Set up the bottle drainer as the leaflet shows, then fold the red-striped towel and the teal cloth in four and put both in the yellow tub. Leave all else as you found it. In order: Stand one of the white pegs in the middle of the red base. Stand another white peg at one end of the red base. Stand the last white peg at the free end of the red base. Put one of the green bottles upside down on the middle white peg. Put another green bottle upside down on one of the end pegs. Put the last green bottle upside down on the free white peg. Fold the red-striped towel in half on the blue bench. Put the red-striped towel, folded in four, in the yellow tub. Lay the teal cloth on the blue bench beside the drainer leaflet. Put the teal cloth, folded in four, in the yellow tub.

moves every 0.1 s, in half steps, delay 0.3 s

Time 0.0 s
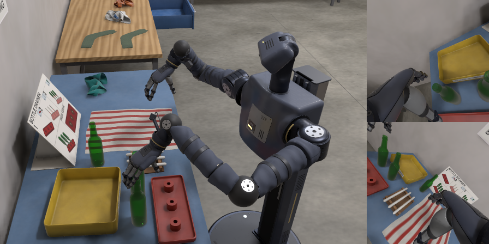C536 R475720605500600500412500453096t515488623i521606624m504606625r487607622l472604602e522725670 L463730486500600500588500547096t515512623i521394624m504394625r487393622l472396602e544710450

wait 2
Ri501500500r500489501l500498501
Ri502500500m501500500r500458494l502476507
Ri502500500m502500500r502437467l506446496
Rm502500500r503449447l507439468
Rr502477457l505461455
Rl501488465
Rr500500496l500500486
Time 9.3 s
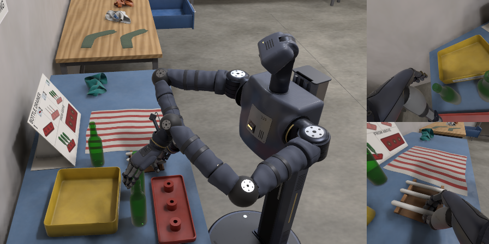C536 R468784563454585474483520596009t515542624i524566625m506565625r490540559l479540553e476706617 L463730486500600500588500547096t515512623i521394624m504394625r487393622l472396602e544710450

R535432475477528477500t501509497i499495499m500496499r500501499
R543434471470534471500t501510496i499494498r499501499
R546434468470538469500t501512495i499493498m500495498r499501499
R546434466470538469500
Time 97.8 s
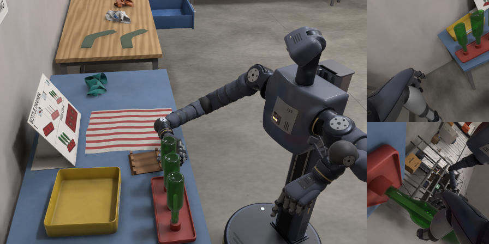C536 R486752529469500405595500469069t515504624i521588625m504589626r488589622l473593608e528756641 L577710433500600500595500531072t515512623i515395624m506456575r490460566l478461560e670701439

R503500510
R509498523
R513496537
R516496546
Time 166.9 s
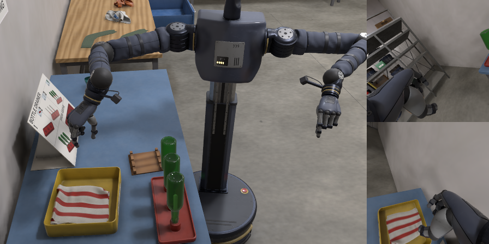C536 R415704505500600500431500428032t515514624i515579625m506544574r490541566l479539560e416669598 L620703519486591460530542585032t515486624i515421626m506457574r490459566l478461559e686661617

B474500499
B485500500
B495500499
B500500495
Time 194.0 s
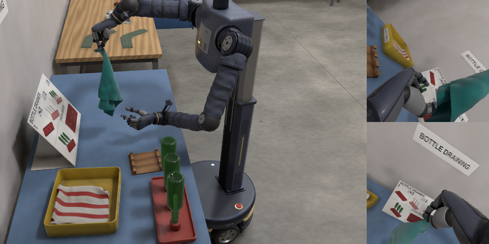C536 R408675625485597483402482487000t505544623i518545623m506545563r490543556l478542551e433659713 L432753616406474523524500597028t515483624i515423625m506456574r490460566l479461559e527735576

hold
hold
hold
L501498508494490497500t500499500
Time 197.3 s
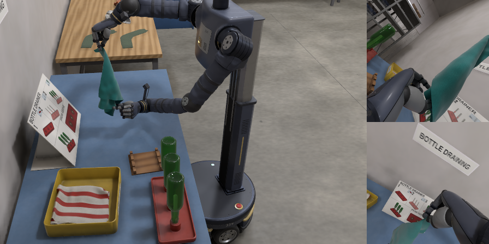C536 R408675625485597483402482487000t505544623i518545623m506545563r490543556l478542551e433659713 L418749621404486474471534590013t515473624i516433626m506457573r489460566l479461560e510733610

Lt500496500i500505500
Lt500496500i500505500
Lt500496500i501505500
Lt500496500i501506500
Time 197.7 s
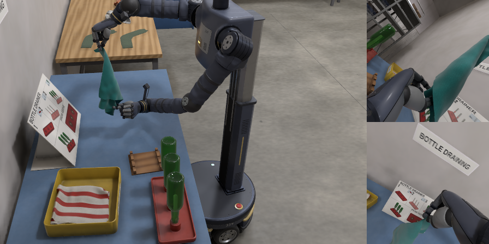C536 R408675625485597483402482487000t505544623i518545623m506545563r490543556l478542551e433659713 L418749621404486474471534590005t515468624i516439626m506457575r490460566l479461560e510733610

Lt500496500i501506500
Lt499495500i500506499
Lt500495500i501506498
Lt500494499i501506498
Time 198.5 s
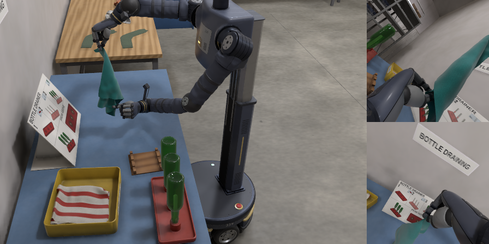C536 R408675625485597483402482487000t505544623i518545623m506545563r490543556l478542551e433659713 L418749621404486474471534590000t515462625i517447626m506457575r490460566l479461560e510733610

Lm500500497r500500497l501500497
Lt503472487m500500497r500500497l501499497
Lm500500497r500500497
Lm500500497r500500497l500500498
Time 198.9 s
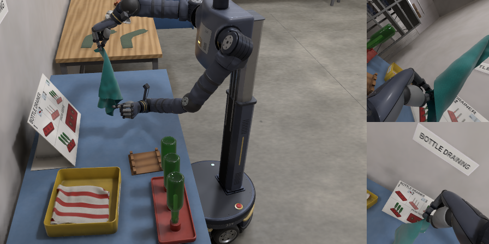C536 R408675625485597483402482487000t505544623i518545623m506545563r490543556l478542551e433659713 L418749621404486474471534590000t515461625i517447626m506457572r490460564l479461557e510733610

Lm500500497r500500497l500500498
Lm500500497l500500498
Lm500500497r500499498l500499498
Lm500500497r500499498l500499498
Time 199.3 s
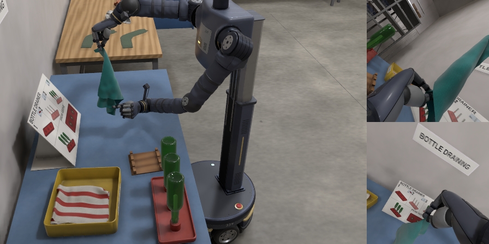C536 R408675625485597483402482487000t505544623i518545623m506545563r490543556l478542551e433659713 L418749621404486474471534590000t515461625i517447626m506457568r490460560l479460554e510733610

hold
Lm500499498r499499499l500499499
hold
Lm500499499r500498499
hold
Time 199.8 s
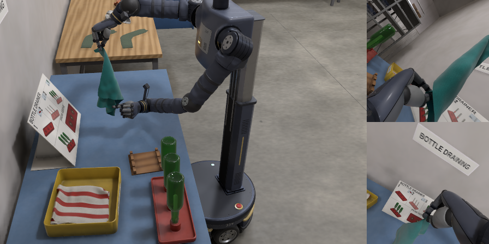C536 R408675625485597483402482487000t505544623i518545623m506545563r490543556l478542551e433659713 L418749621404486474471534590000t515461625i517447626m506456564r490459557l478459551e510733610

hold
hold
hold
hold
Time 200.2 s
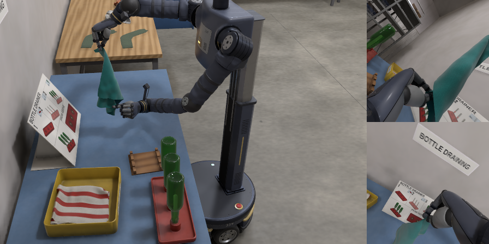C536 R408675625485597483402482487000t505544623i518545623m506545563r490543556l478542551e433659713 L418749621404486474471534590000t515461625i517447626m506455563r490458556l478458551e510733610

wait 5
R498506512500492500500 L508484487493504491500e506504449
R495516525498484502500 L517466474486508482500e518506403
R494522533497478504500 L525452461481512474500e531500379
R493526541497474504500 L531442454476514469500e536488371
R491530545497474504500 L533438454474516467500
R493532545495472505500 L529436458474516467500
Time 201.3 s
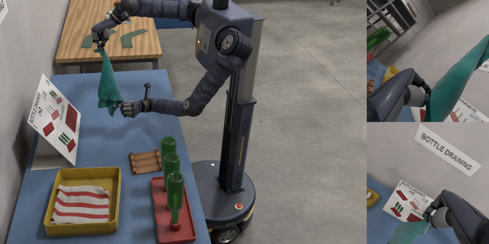C536 R407677627485597482404482481000t505544623i518545623m506545563r490543556l478542551e433661717 L420745619403492478476540588000t515461625i516447626m506455563r490457556l478458551e512734600

R493532545495472505500 L524434463474516469500
R493532545497474504500 L518434468474516469500e519450409
R495534543496474502500 L513434474474514467500e510446420
R497536541496476502500 L508434481474514467500e504444433
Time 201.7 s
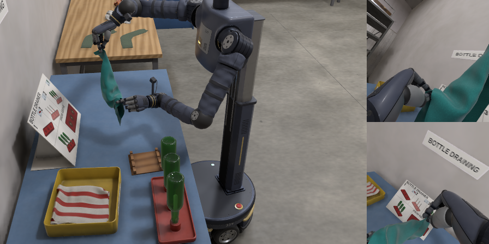C536 R406683636486596476410477463000t505544623i518545623m506545563r490543556l478542551e435668735 L427733609402514488499559581000t515460625i516447626m506455563r490457556l478458551e520730572

R497538541495476505500t510513496i501490495 L502432488476516467500
R499538538495476505500t511511497i501492496 L499430492476516467500
R501540538496476502500t511513497i501491496 L496430499474516467500
R500538536496478502500t510511497i500492497 L492432501474514467500
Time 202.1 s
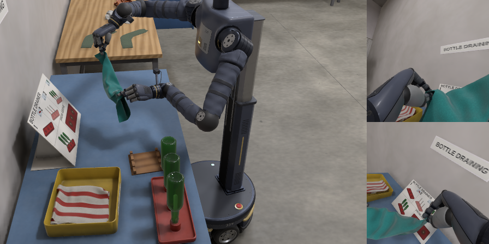C536 R405691646488595471420474447000t505544623i518544623m506545563r490543556l478542551e442674750 L430720604407538494525571566000t515460625i516447626m506455563r490457556l478458551e523718555

R499528526498484502500 L494452499481510476500
R500516516498490502500 L496470500490508485500
R499512512498494500500 L498478498493504489500
R499512510500494500500 L500480498493504491500e497502504
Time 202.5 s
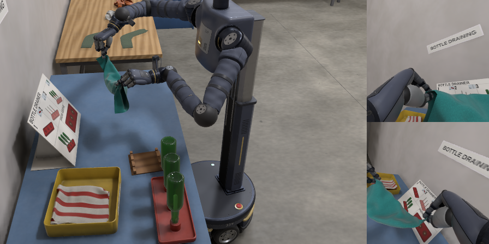C536 R405699654491594466431469434000t505544623i518545623m506545563r490543556l478542551e449677762 L430705603419559495550572548000t515460625i516447626m506455563r490457556l478458551e519705546

R499512510500494502500 L498478514493508491500e504552532
R501512512498494502500 L494474519493508491500e516612577
R501512512498494500500 L497476504491504491500e529646623
R500512514498494500500 L497478494491502491500e527646672
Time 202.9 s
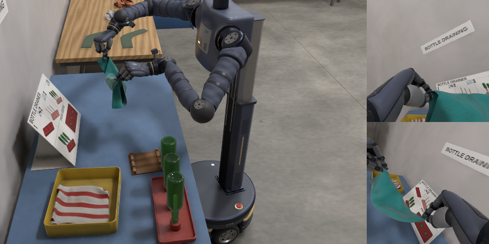C536 R404702657492593465436468430000t505544623i519543623m506545563r490543556l478542551e452677766 L429700603425566494559570541000t515460625i516447626m506455563r490457556l478458551e517702545

R500512514500492502500 L499480490491502491500e516620712
R499512512500492502500 L499482490491502489500e500576730
R499510510498494500500 L499490492493500491500e494532680
L500498496e497508587
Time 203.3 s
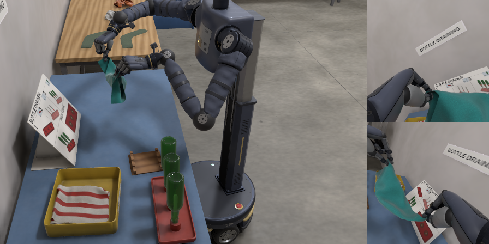C536 R404705659493593463440466427000t505544623i519543623m506545563r490543556l478542551e454677768 L428694605431572494566567534000t514460625i516447626m506455563r490457556l478458551e521729571

Le501502524
hold
hold
hold
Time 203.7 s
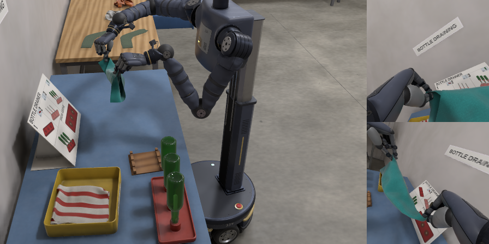C536 R404707662494592462443465425000t505545623i519543623m506545563r490543556l478542551e455677770 L428692603435576492571564530000t514460625i516447626m506455563r490457556l478458551e520739606

hold
R500500504 L499498506
R502500502
R502500500
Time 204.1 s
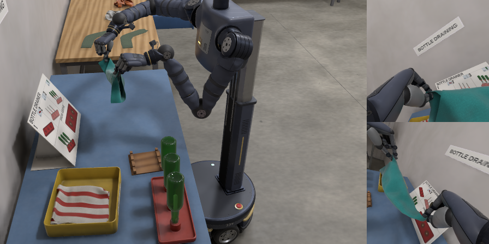C536 R404707661494592462443466425000t505545623i519543623m506545563r490543556l478542551e455677770 L429692603435576491571564530000t514460625i516447626m506455563r490457556l478458551e520739607

hold
hold
hold
hold
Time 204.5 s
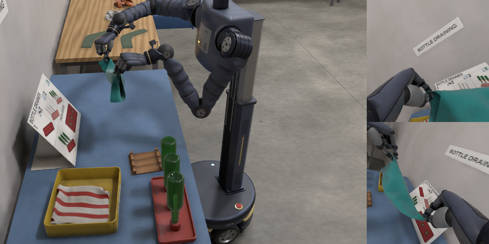C536 R405707662494592462443466425000t505545623i519543623m506545563r490543556l478542551e456677770 L428692603435575491570564530000t514460625i516447626m506455563r490457556l478458551e520739607

hold
hold
hold
hold
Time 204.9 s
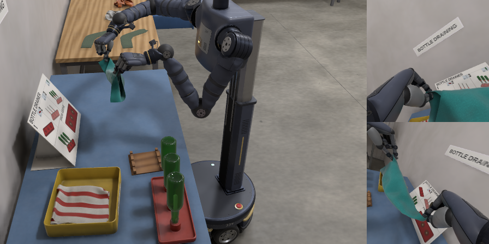C536 R404707662494592462443466425000t505545623i519543623m506545563r490543556l478542551e456677770 L428692603435575491570564530000t514460625i516447626m506455563r490457556l478458551e520739607

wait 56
R501520496498496502500
R503540490496490502500
R504558485494486503500
R504570481492486503500e497524488
R505574477492484503500
R507568473492484503500
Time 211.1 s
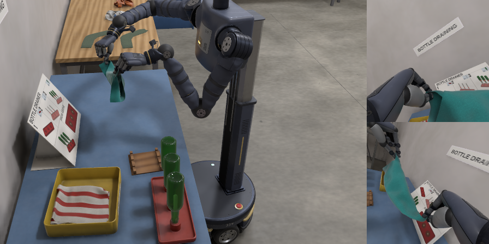C536 R405711661494592461446464424000t505545623i519542623m506545562r490543556l478542551e456679770 L428692603435575491570564530000t514460625i516447626m506455563r490457556l478458551e520739607

R510562467492484503500t511512497i501492496
R511558462492486503500t510510497i500493497
R513554460494486503500
R515550458494486503500i501495498
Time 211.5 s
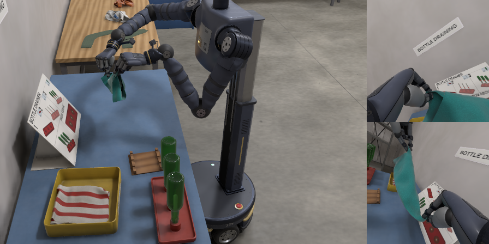C536 R406727655497589455457459420000t505545623i519542623m506545562r490543556l478542551e455686766 L428692603435575491571564530000t514460625i516447626m506455563r490457556l478458551e520739607

R513542462494488503500
R510534470496490502500
R506520483t509502500i499503501m500500502r500499502l500499501
Rt508489502i498517504m500499507r500499504l501498505
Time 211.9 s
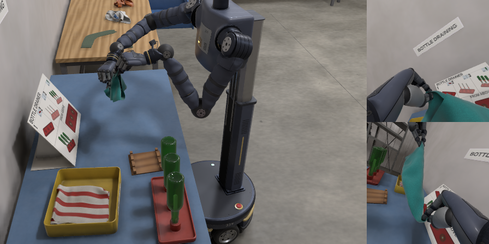C536 R409739646501587451466454418000t505546622i519540622m506545562r490543556l478542551e454697758 L428692603435575491570564530000t514460625i516447626m506455563r490457556l478458551e520739607

Rt506481502i497525504m500497508r500497507l501498507
R500498502498500500500t511478502i496530503m500500507r500498507l501498506
Rt511480501i496527499m500500506r500499505l500499504
R500500500t504493500i498511499m500501503r500500502
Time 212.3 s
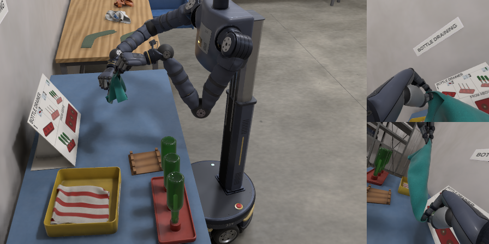C536 R411744642503586449471452417000t505545622i519541622m506544565r490542558l478541552e454702754 L428692603435575491570564530000t514460625i516447626m506455563r490457556l478458551e520739607

Rt500499500i499501500m500500502r500500502l500500501 L500500500
R500500502t499497501i501502501
R500494516500498502500
R498488532498496502500
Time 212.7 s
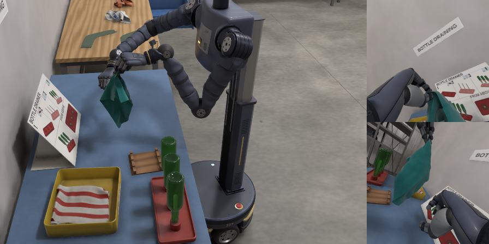C536 R411743642502586448471451418021t516522624i515573624m506544574r490540565l479539559e455703754 L428692603435575491570564530000t514460625i516447626m506455563r490457556l478458551e520739607

R498482553496492500500t500499500i500501500
R498478567496490500500e525492539
R499476573494488503500e525488539
R499474573494488503500
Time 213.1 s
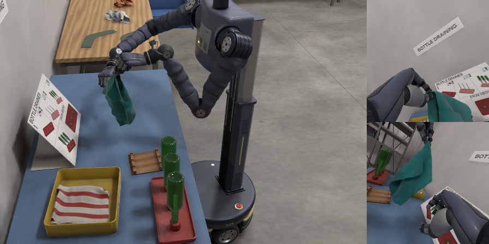C536 R410742646502585448472451418025t515519625i515574625m507544574r490540566l479539559e456703757 L428692603435575491570564530000t514460625i516447626m506455563r490457556l478458551e520739607

R497476573496488500500
R497476573496490500500
R497476573494490501500
R498478569494488501500
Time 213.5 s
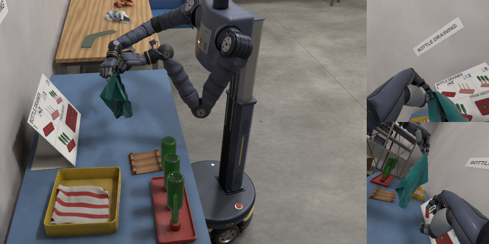C536 R410737661505583445480447418025t515519625i515575625m507544574r490540566l479539559e462700766 L428692603435575491570564530000t514460625i516447626m506455563r490457556l478458551e520739607

R499482555496490500500
R499486540498494500500
R498492520
hold
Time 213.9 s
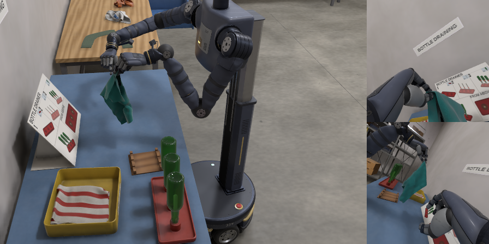C536 R409731677509581442487444418025t515519625i515575625m507544574r490540566l479539559e467698772 L428692603435575491570564530000t514460625i516447626m506455563r490457556l478458551e520739607

hold
hold
hold
hold
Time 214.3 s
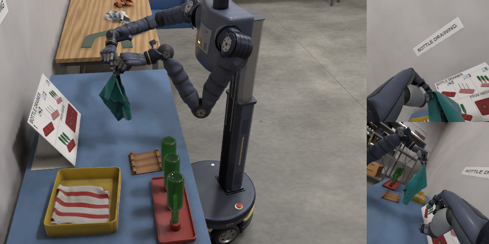C536 R409729683510581442490443419025t515519625i515575625m507544574r490540566l479539559e468696774 L428692603435575491570564530000t514460625i516447626m506455563r490457556l478458551e520739607

hold
R502500498
hold
R500500498
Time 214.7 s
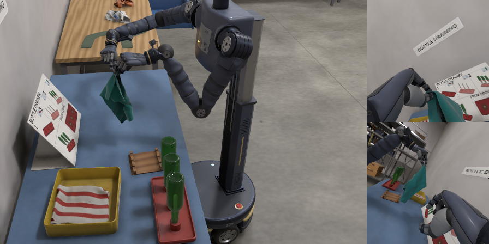C536 R409730683510581442490443419025t515519625i515575625m507544574r490540566l479539559e468696774 L428692603435575491570564530000t514460625i516447626m506455563r490457556l478458551e520739607

Re496494500
R500500500
hold
hold
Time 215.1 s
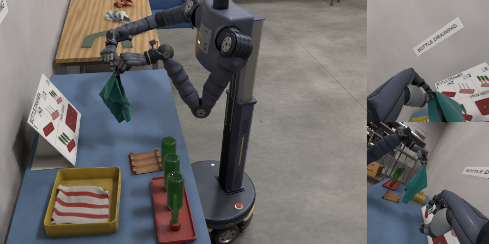C536 R409730682510581442490443419025t515519625i515575625m507544574r490540566l479539559e468696773 L428692603435575491570564530000t514460625i516447626m506455563r490457556l478458551e520739607

hold
hold
hold
hold
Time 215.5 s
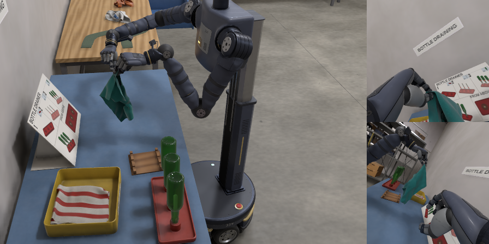C536 R409730682510581442490443419025t515519625i515575625m507544574r490540566l479539559e467695774 L428692603435575491570564530000t514460625i516447626m506455563r490457556l478458551e520739607

hold
hold
hold
hold
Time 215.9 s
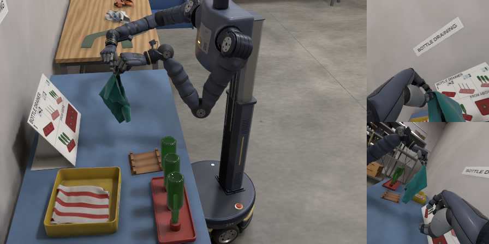C536 R409730682510581442490443419025t515519625i515575625m507544574r490540566l479539559e467695774 L428692603435575491570564530000t514460625i516447626m506455563r490457556l478458551e520739607

hold
hold
hold
hold
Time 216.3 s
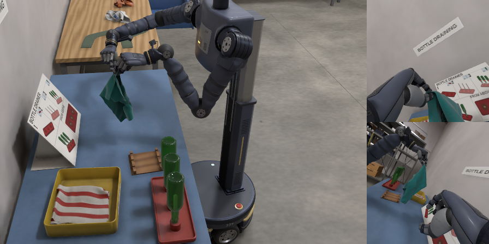C536 R409730682510581442490443419025t515519625i515575625m507544574r490540566l479539559e467695774 L428692603435575491570564530000t514460625i516447626m506455563r490457556l478458551e520739607

hold
hold
hold
hold
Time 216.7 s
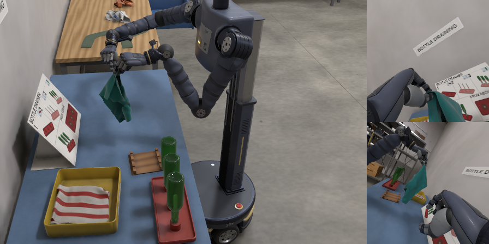C536 R409730682510581442490443419025t515519625i515575625m507544574r490540566l479539559e467695774 L428692603435575491570564530000t514460625i516447626m506455563r490457556l478458551e520739607

hold
hold
hold
hold
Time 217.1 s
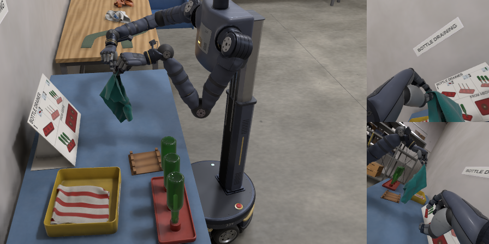C536 R409730682510581442490443419025t515519625i515575625m507544574r490540566l479539559e467695774 L428692603435575491570564530000t514460625i516447626m506455563r490457556l478458551e520739607

hold
hold
hold
hold
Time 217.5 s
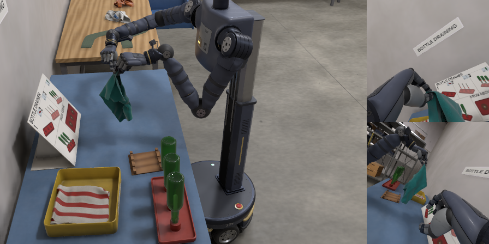C536 R409730682510581442490443419025t515519625i515575625m507544574r490540566l479539559e467695774 L428692603435575491570564530000t514460625i516447626m506455563r490457556l478458551e520739607

hold
hold
hold
hold
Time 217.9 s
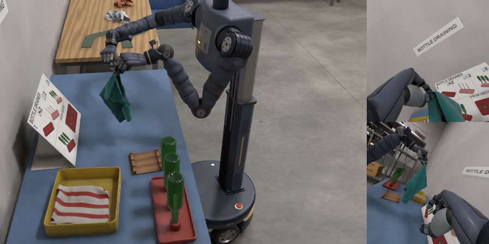C536 R409730682510581442490443419025t515519625i515575625m507544574r490540566l479539559e467695774 L428692603435575491570564530000t514460625i516447626m506455563r490457556l478458551e520739607

L487478492502496514500e495496474
L472456483505490528500e488492451
L468450482506490533500e487488443
L468448486506494533500e489486443
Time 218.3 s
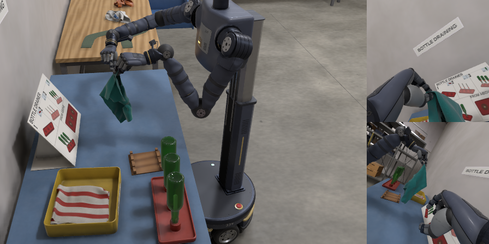C536 R409730682510581442490443419025t515519625i515575625m507544574r490540566l479539559e467695774 L428692603434575491569565531000t514460625i516447626m506455563r490457556l478458551e520739607

L472444489504498536500e487484445
L475442493504500536500e489482447
L478444499504502536500e489480447
L480444502502506536500e490478449
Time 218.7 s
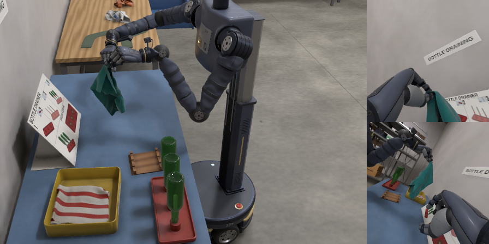C536 R409730682510581442490443419025t515519625i515575625m507544574r490540566l479539559e467695774 L420679600418557490549578537000t514460625i516447626m506455563r490457556l478458551e517736595

L483446506500510534500e492478449
L485448508500512532500e492476453
L490452513498516532500e493480463
L490456519498520531500
